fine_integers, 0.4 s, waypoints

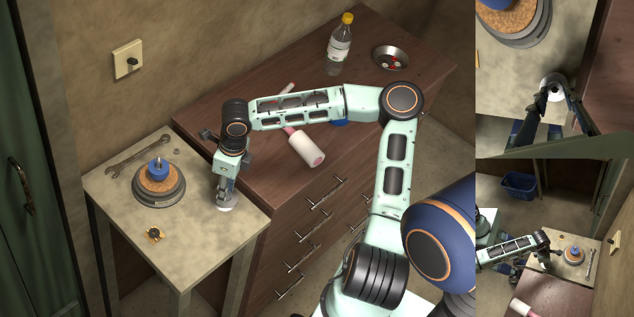R 441 -162 918, -1 1 -100, 17 -99 -1, 35. Camera 82 629 2141, 25 -58 -78, -86 -51 10
44112,-16214,91813,-31216,-2699,104,3519

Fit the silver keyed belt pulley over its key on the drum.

44934,-15601,93413,-31246,-2288,101,2208
